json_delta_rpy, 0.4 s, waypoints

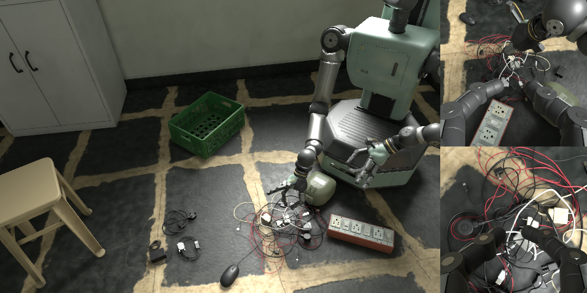R 643 -67 172, 52 4 -85, 7 -100 0, 16, tips 0 -18 145, 23 103 129, 0 16 147, -23 103 129. L 485 103 407, 50 -58 -64, -77 -64 -1, 22, tips 0 21 145, 23 -103 129, 0 -18 146, -23 -103 129. Camera 1421 383 1405, -48 -54 -69, -68 73 -9

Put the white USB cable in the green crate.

{"right": {"position": {"x": -0.3, "y": -0.4, "z": -39.0}, "rotation": {"roll": 0.0, "pitch": 0.0, "yaw": 0.1}, "thumb": {"thumb_x": 0.0, "thumb_y": 0.1, "thumb_z": 0.1}, "index": {"index_x": 0.0, "index_y": 0.3, "index_z": -0.3}, "middle": {"middle_x": 0.0, "middle_y": -0.1, "middle_z": 0.0}, "ring": {"ring_x": 0.0, "ring_y": 0.2, "ring_z": 0.2}}, "left": {"position": {"x": 0.3, "y": 0.1, "z": -38.9}, "grip": 0.16, "thumb": {"thumb_x": 0.0, "thumb_y": -0.4, "thumb_z": -0.6}, "index": {"index_x": 0.0, "index_y": -0.3, "index_z": 0.0}, "middle": {"middle_x": 0.0, "middle_y": -0.4, "middle_z": 0.1}, "ring": {"ring_x": 0.0, "ring_y": -0.3, "ring_z": 0.0}}}
